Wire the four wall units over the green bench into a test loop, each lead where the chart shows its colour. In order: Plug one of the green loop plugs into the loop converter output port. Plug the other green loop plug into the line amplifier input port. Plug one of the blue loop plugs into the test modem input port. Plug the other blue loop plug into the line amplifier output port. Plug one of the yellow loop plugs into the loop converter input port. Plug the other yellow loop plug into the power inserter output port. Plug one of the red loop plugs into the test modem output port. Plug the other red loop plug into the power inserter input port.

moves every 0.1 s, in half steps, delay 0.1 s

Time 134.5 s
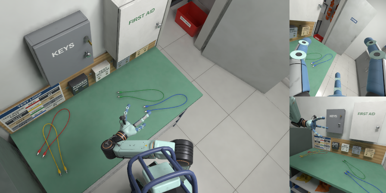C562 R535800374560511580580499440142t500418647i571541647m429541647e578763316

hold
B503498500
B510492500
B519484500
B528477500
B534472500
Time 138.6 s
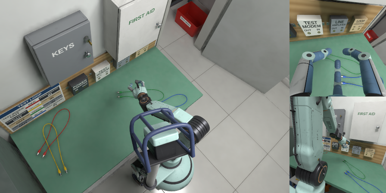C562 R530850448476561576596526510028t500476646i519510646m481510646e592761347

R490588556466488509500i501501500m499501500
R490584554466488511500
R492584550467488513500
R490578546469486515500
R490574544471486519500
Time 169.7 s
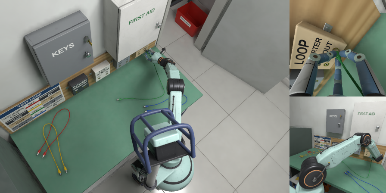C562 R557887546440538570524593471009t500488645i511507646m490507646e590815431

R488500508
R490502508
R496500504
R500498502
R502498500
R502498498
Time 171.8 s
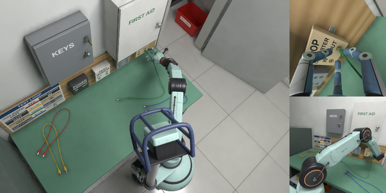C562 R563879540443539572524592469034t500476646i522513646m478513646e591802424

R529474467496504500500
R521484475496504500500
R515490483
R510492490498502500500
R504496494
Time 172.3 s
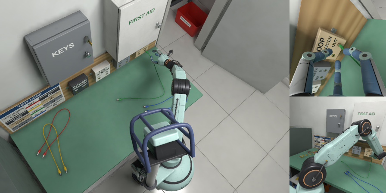C562 R569874532445541573522591466034t500476646i522512646m478513646e592795418

hold
R500500500
hold
hold
R500496496502494496500i500501500
R498492488504488492500t500506498i492496497m508495497
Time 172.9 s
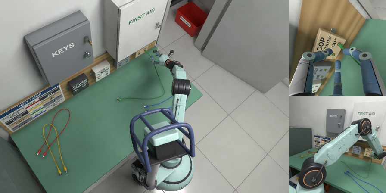C562 R569873531445541572524591466034t500476646i522512646m478513646e593795418

R491492474506484488500t500502500i498499500m502499500
R482496459503478486500t500508497i489493495m511493495
R470504439499474484500t500497501i502501501m498501501
R459512424497470484500t500507498i491495496m510494496
R451518414495468486500t500496502i505503503m495503503
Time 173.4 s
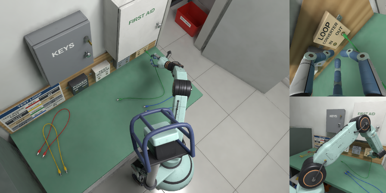C562 R563873518436548561542587475021t500480645i515509644m485509644e592789413

R448524412492468488500
R446528412492470490500
R446530412492470490500t500498501
R444530412490468490500
R447532416490468492500
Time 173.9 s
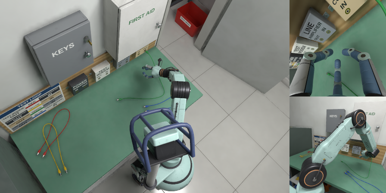C562 R549881494428558538556581483028t500477646i519511646m481511647e587784407

R445536416490466494500
R445540418492466494500
R445540422492464494500
R447542426492464494500
R449544434492464494500
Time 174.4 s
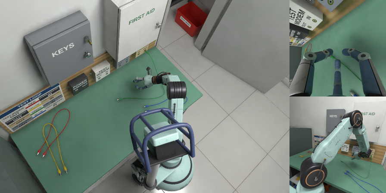C562 R534891471424564510564577496028t500477647i519511646m481511647e581785408

R452546442494462496500
R458544452496464496500
R465542463498468496500
R473536475498474498500
R479530485498478500500
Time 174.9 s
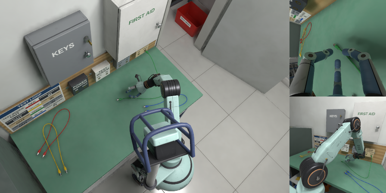C562 R523903458427566484565575514028t500477647i519511646m481511647e575793414

R488522492500486500500
R494514496502492500500
R498506498500496500500
R498504498500498500500
R498502500
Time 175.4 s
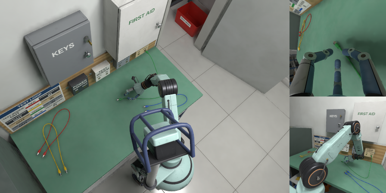C562 R521906457429567478564575519028t500477647i519511646m481511647e573796417

hold
hold
hold
R486504495
R470508489
R459512488
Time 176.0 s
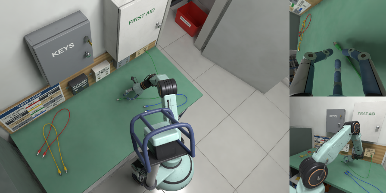C562 R518907455428566478564575519028t500477647i519511646m481511647e571797417

R457516488
R464522489500502500500
R474528491
R484530495
R494528498
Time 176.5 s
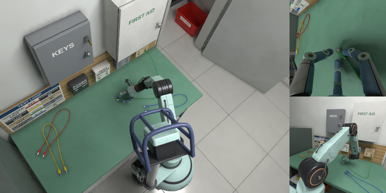C562 R510914453429567479564575519028t500477647i519511646m481511647e566801418

R498528500
R500528500
R498534498i501504501m499505501
R496536498t500505500i497505502m504505502
R494530498
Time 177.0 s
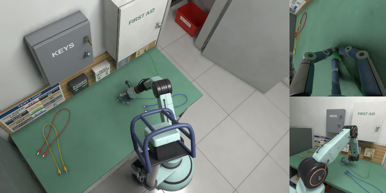C562 R510918453428566479563575519023t500477647i518498642m482498642e566804421

Rt500501500
Rt500500499i497511504m504511504
Ri496510504m504511504
Rm505511504
Ri496511504m500513504
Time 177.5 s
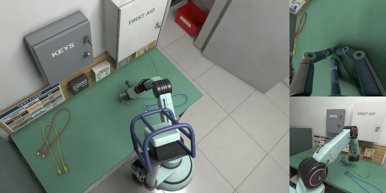C562 R510919453428566479563575519020t500476647i514495643m486495643e566804421

Rt500504499i498512502m503511502
Rt500507498i494510500m507509500
Rt500509497i492509499m509508499
Ri492508500
R494512498
R494500498m509508499
R494484498t500508497i491507499m510506499
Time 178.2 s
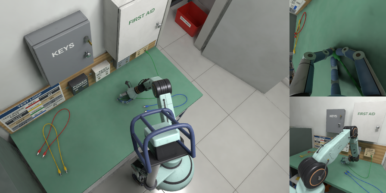C562 R510918453428566479563575519017t500478646i513497643m487496643e566804420

R496470498i491504498m510504498
R498464498m510501496
R500468500
R500478500
R500484500
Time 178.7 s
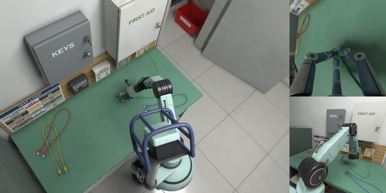C562 R509911453428567479564575519011t500485643i513503645m487502645e567798417

R500492500
hold
hold
hold
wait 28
R502484502500508500500
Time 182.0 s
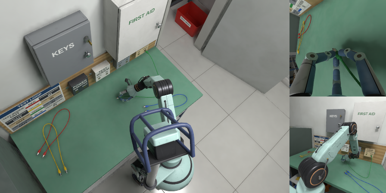C562 R509909453428567479564575519011t500485643i513503645m487502645e567798416

R504468504502516500500
R508458510504522498500
R515454515502528498500
R521454527502532498500
R528456539504536498500
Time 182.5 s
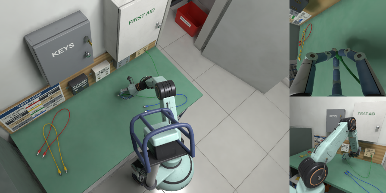C562 R512900456427568494567574507011t500485643i513503645m487502645e570787408

R532460547504538500500
R534466553504538500500
R536470561504538500500
R539474565502540500500
R539478571502540500500
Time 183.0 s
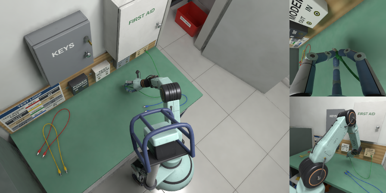C562 R521890471430568522566574486011t500485643i513503645m487502645e575781402

R537482573502538502500
R533484579502540504500
R527488581502540504500
R517492581502538504500
R507496580500536506500
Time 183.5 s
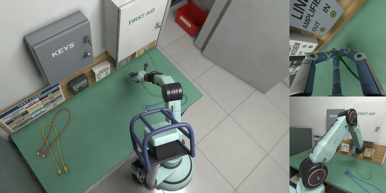C562 R530886493441565547555576464011t500485643i513503645m487502645e575783404

R493502568500530506500
R484504555500522506500
R481504537500516504500
R485504523500510504500
R490502512
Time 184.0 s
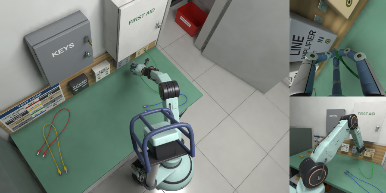C562 R528886508449563558542578453011t500485643i513502645m487502645e572788409

R496500506500502500500
hold
hold
hold
hold
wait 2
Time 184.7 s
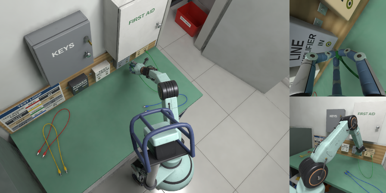C562 R527886509450563559541578452011t500485643i513502645m487502645e572789409

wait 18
R498500500
R494498504t500501499i489499495m511499495
R488498510
R486498513500502500500t500501500
R487498515
R488498512
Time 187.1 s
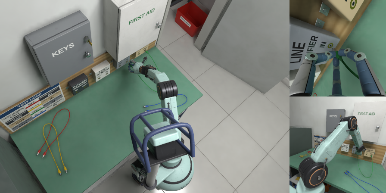C562 R524886512450563559541578452011t500486643i513502645m487502645e570790410

R492498510
R494500508
R494500506
R494500506
hold
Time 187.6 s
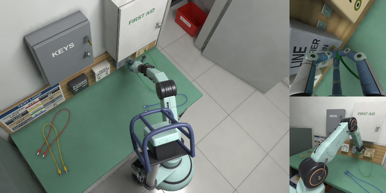C562 R523886514450563560541578452011t500486643i513503645m487502645e570791411

hold
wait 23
R494500504t500501499i488498494m513497494
R492500508t500502499i487497494
R492500508m514497493
R490500508i487497494
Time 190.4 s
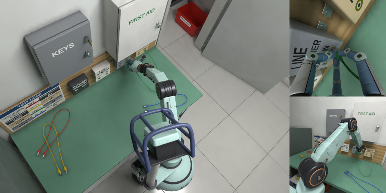C562 R522886514450563560541578452010t500487642i513503644m488503645e569792412

hold
R492500506500500500500
hold
R492502506m513496494
Rt500498501i492499496m508499496
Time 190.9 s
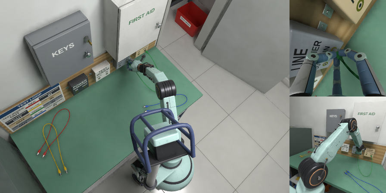C562 R522886515450563560541577452009t500488642i513503645m488503644e569792412

Rt500493503i500504500m499504500
Rt500489504i506507502m492508502
Ri507508502m491508502
Ri507507502m492507502
Rt500498501i503503501m496503501
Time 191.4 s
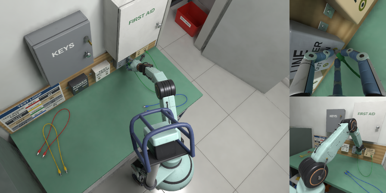C562 R521886516450563560541578452027t500478646i519510646m481511646e569793412

R502502496506500508500t500498501m499500500
R506506494517498515500m501499500
R508508496521500517500
R508506496521500517500i500499500
R508506496521500517500
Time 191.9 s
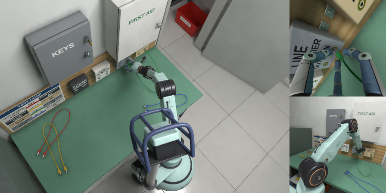C562 R521887514444551565532586461031t500476647i521512647m480512647e570794414

R508508496519500515500
R506504498512500510500
R502502498506500506500
hold
hold
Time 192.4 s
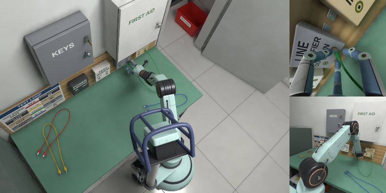C562 R523888514440537571524593471031t500476647i521512647m480512647e570796416

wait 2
R498502498t500505500i495497500m504498500
hold
Rt500506500i495497500m504497500
Rt500506500i495497500m505497500
Rt500505500i495497500
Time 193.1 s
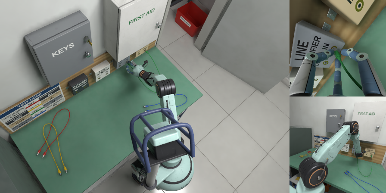C562 R522888513440537570524593471021t500482647i516509647m484509647e570797416

Rt500505500i495497500m505498500
Rt500501500i494497500m505497500
Ri499500499m503499499
R500500500t500508496i490495494m508495495
Rt500515493i483490489m516491490
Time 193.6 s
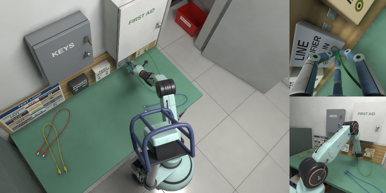C562 R522888513440537570524593471013t500485647i513507647m488507647e570797416

Rt500517491i480489487m518490488
Rt500513494i484491490m515492491
Rt500512494
Rt500513493i482490489m517491490
Rt500515492i480489487m519490488
Rt500519489i475486482m524487483
R500496500t500524485i470483476m529484477
R498494502t500525484i469482474m530483475
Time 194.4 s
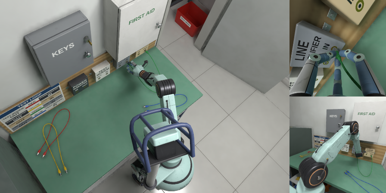C562 R522888514440537571523593471010t500487646i511506647m489506646e570796416

R496496504t500522486i471484477m527485478
R492498508t500517491i477487484m522488485
R490500510t500519489i474485481m524486482
R486500513t500521487i471483477m527484479
R487500515t500523486i469481474m530482476
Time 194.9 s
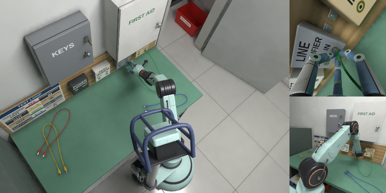C562 R522887514440537570524593471009t500489645i511507646m489507646e570797416

R487500517
Rm530483476
R490504510t500523485i469482475
R488504508
R488502506
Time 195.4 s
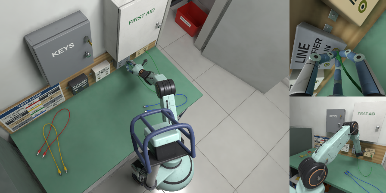C562 R521887515440537570524593471008t500489645i511507646m489507645e570797417

R488502508
R490502508
R496500506
R500500502
R502500498
R502500498
